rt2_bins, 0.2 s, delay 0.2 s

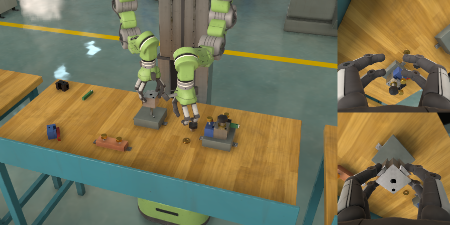R 278 -41 138, 0 0 -100, -72 69 0, 47, tips 20 -32 146, 18 31 146, -18 34 146, -18 -36 146. L 449 169 173, 0 0 -100, -75 -66 0, 33, tips 18 25 131, 18 -25 130, -18 -25 130, -18 25 130. Base. Camera 1528 488 991, -77 -28 -57, -32 95 -2

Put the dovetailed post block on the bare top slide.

0 128 128 111 128 128 128 190 127 129 128 128 128 128 128 128 128 128 128 128 128 128 128 128 128 128 188 128 128 128 128 128 128 128 128 128 128 128 128 128 128 128
